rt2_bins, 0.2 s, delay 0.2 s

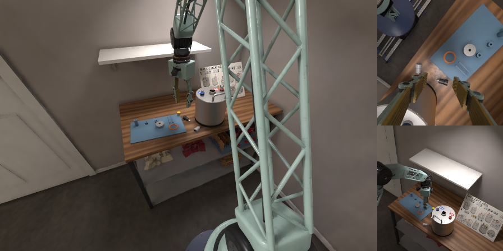R 761 -101 196, 0 -1 -100, 87 49 0, 74. Camera 57 176 658, 69 -31 -66, -41 -91 0

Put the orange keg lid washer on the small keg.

0 128 145 103 128 128 173 148
